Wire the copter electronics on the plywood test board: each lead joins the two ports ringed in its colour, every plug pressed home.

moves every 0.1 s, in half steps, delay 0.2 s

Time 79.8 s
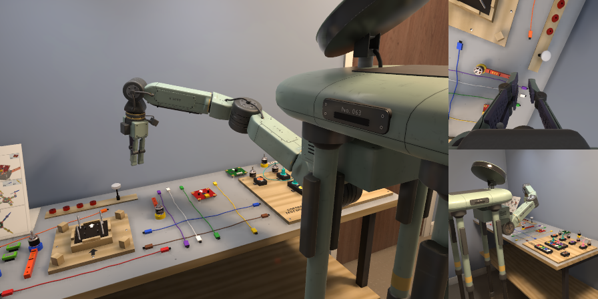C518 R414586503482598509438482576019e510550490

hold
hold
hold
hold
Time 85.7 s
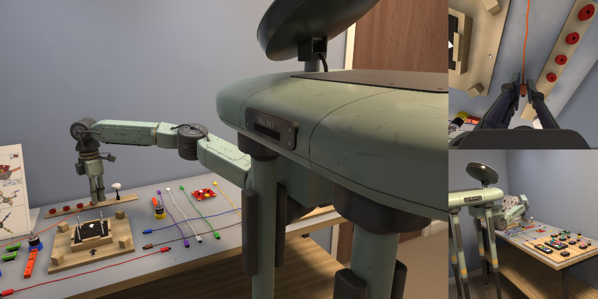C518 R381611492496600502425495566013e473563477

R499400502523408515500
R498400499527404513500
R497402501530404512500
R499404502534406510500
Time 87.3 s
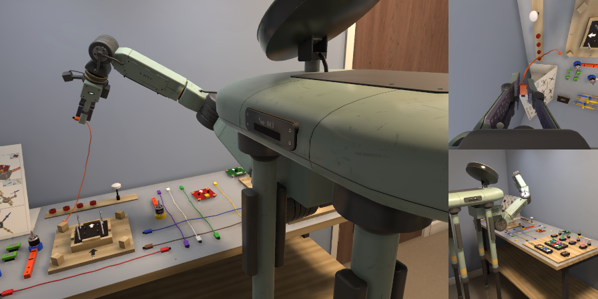C518 R384542492447580528529548417013e491544482

R506438499559432486500
R504452501547450490500e505488496
R503468499532466492500e497502498
R500486500517482497500e493506500
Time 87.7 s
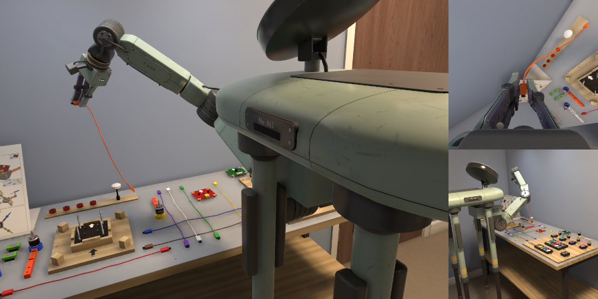C518 R385529492440573532564568464013e492541481

R499496502
hold
hold
hold
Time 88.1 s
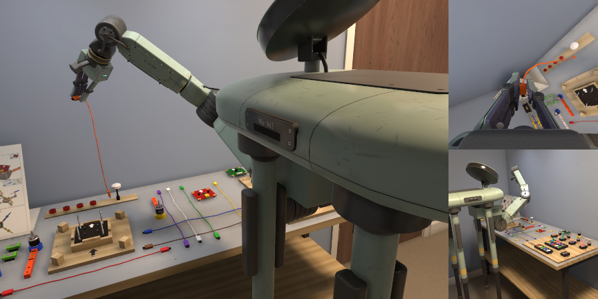C518 R385527492438572532567569474013e491542481

hold
B499498500
B496494500
B492488500
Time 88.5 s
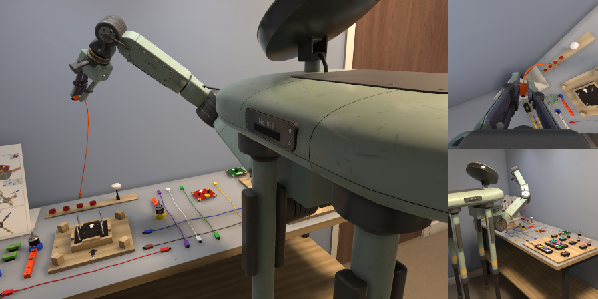C518 R385527492438572532567569474013e491542481

B488482500
B484475500
B481470500
B478466500
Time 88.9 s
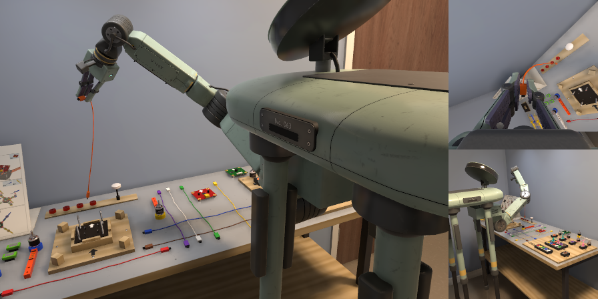C518 R393527490438572532567569474013e499542480

B476463500
B474460500
B473458500
B472457500
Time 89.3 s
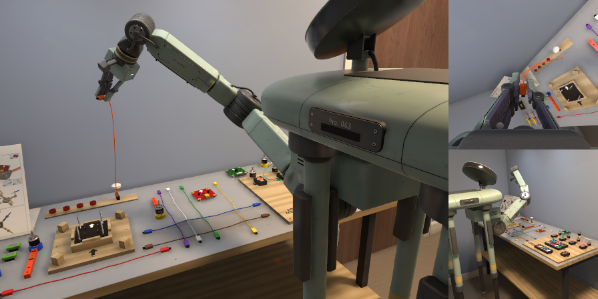C518 R411527487438572532567569474013e517542476

B472456501
B472456501
B473458500
B474460500
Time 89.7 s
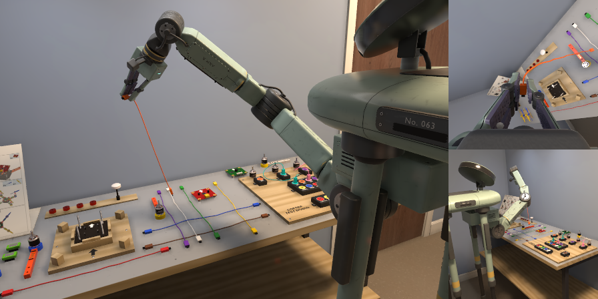C518 R432527483438572532567569474013e537542472

B477465500
B480469500
B483473500
B486478500
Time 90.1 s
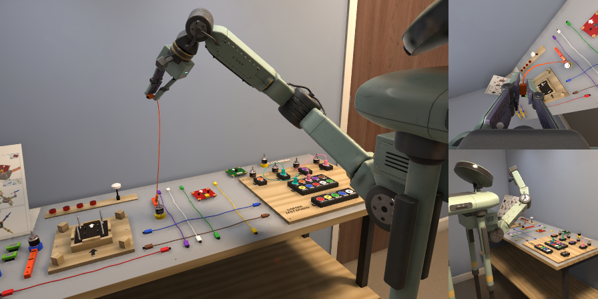C518 R450527479438572532567570474013e555542469

B489484500
B493490500
hold
hold
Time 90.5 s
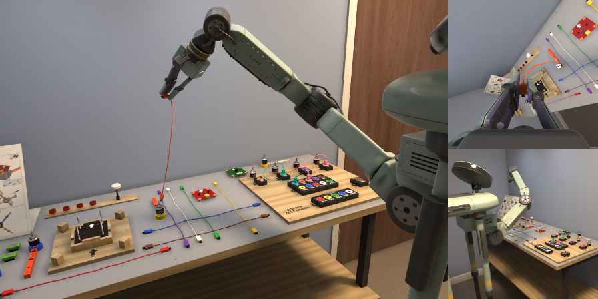C518 R458527478438572532567570474013e564542467

hold
hold
hold
hold
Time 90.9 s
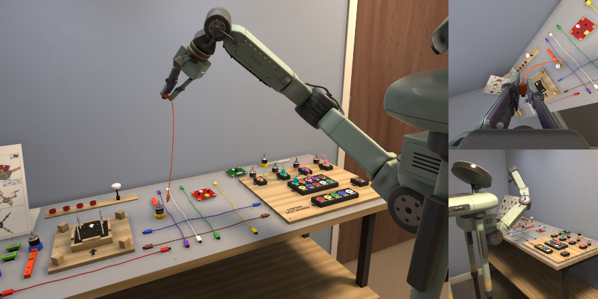C518 R458527478438572532567569474013e564542467

hold
R521500497
R547498495503502499500
R583494490506502499500
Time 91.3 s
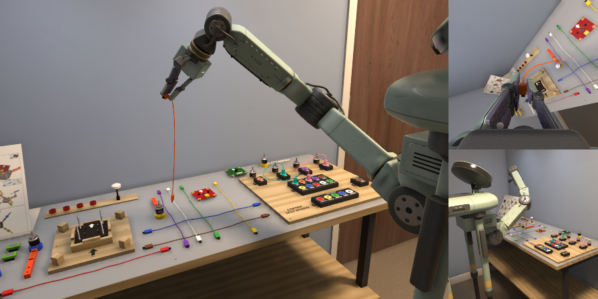C518 R460527477438572532567569474013e565542468

R612490485507502497500
R634490482508504495500e589504539
R642490480508504495500e591506533
R643492481508504495500e592506527
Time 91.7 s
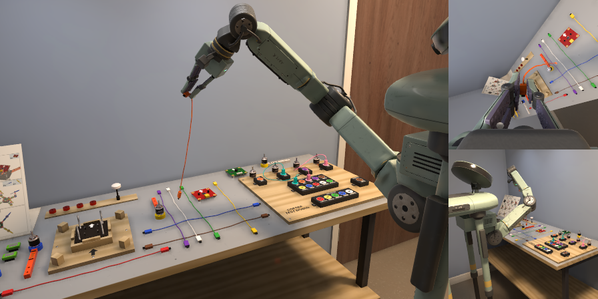C518 R481525475440570537567570476013e581542476

R645492482506504494500e598500518
R645498482507504493500e615488506
R645506480507504490500e637478491
R642522480506506487500e638482483
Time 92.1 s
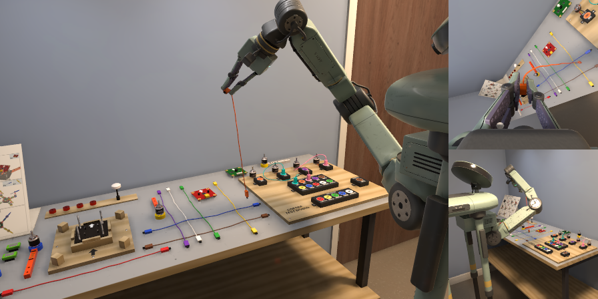C518 R511524471442569543568570479013e602543480

R639538481504506483500e636490474
R628556495503506481500e636500467
R616564513501506479500e635506457
R594574547499508476500e610522467
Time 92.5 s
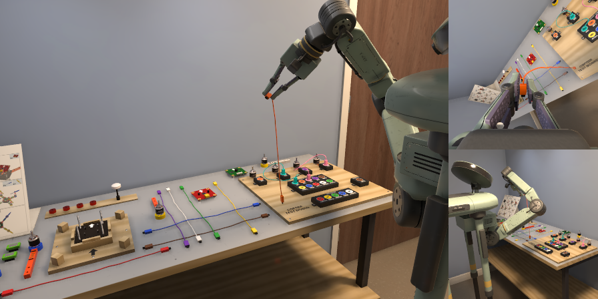C518 R539531468451572549574564479013e631541476

R573580574499508476500e590526468
R559588596498506475500e569534478
R556586601499504476500
R552592603502500475500e545546493
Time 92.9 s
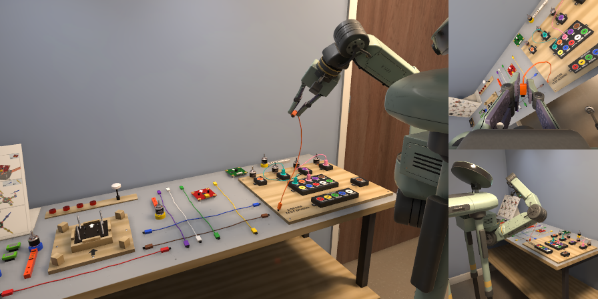C518 R557550484467580551583550475013e651546469

R550594599504496476500e548534481
R550598599505490474500e547540483
R548598595505484474500
R546602597505482474500
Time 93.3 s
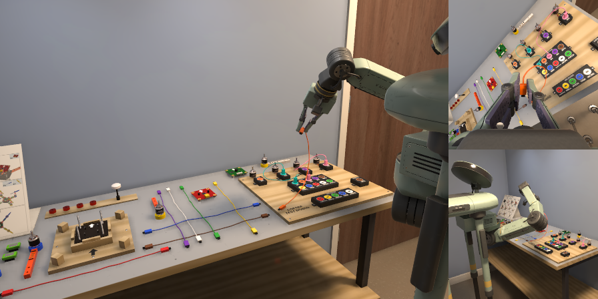C518 R566567502478583551590537479013e661555467

R546598594505480477500
R548594595508474477500
R549590597511466476500
R554584600515454477500
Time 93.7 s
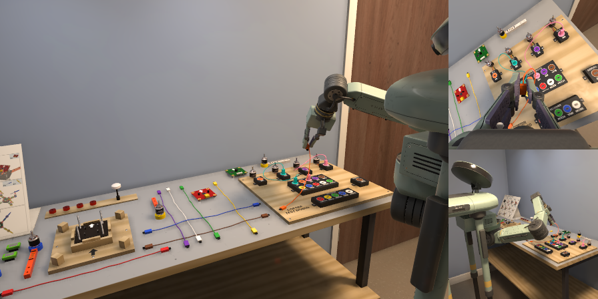C518 R576587521485585551598521494013e666568466

R551574593519446479500
R543572576519452481500
R529570555518464488500
R515556529512480493500
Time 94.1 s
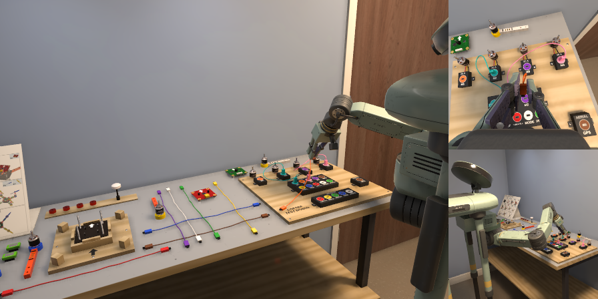C518 R586604540480582554596505528013e673581462

R505538510507492497500
R499518502
R499506502502500501500
hold
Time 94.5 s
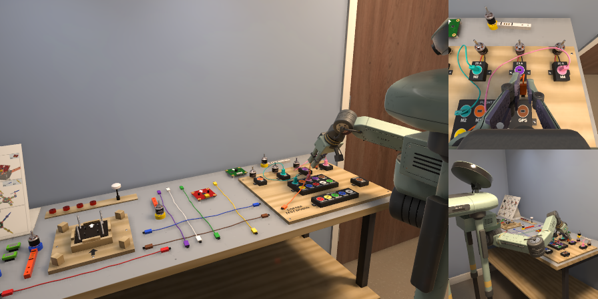C518 R588613544477579557593500537013e675587460

hold
R499522502
R499544502
R500546500e499532497
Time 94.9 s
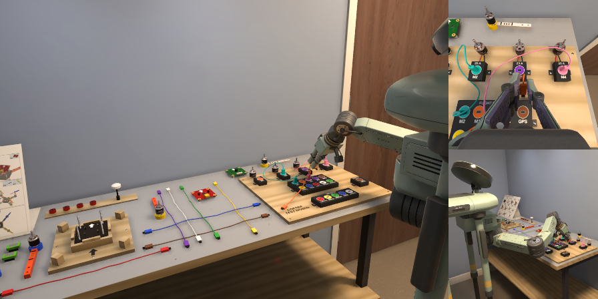C518 R588615544477579557593500537013e675588460

R502530497
R503508492
R504490491
R503480488497500498500
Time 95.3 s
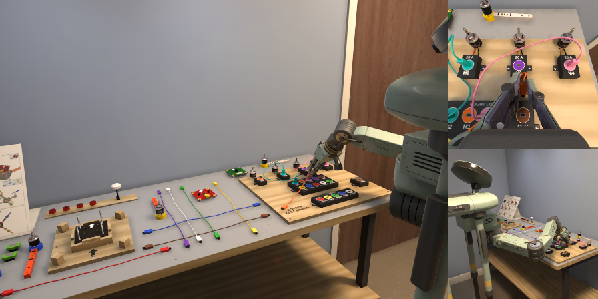C518 R588621543477579557593500537013e676592459

R504482486489500495500
R504490491470500488500
R504498493449500479500
R502502497434500473500
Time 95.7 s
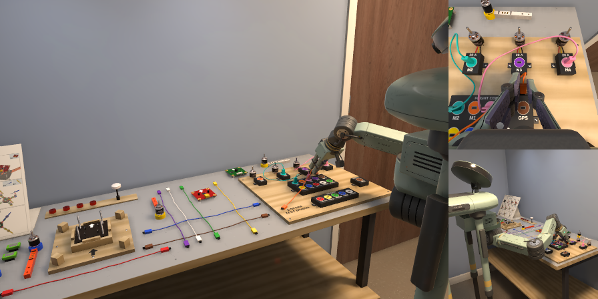C518 R589618541480585549593500537013e674587461

R499504497432500472500
R498504499445500478500
R498502499464500486500
R501500498481500492500
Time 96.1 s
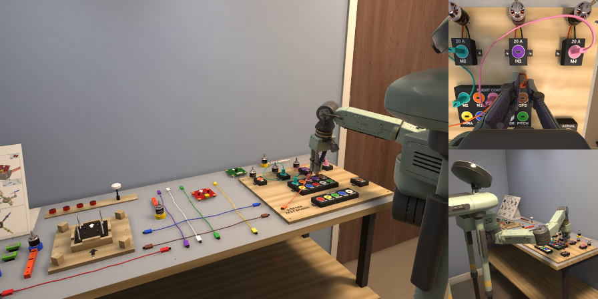C518 R589619541496600508593500537013e657575475

R501498498493500496493
R500488500501500498493
R499474504503500499494
R499456504
